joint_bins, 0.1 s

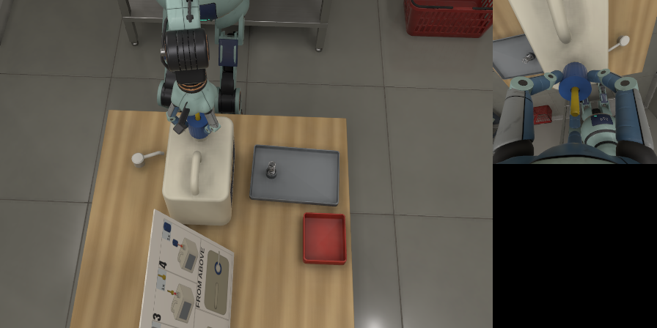R joints -12 29 72 -2 70 141, 553 122 226, 0 0 -100, -62 -79 0, 44, tips 0 -29 146, 26 15 146, -27 15 146. Torso joints 231. Camera 1185 313 1310, -44 -6 -89, -12 99 -1

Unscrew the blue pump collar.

128 128 128 128 128 89 52 128 128 128 128 128 128 128 128 128 128
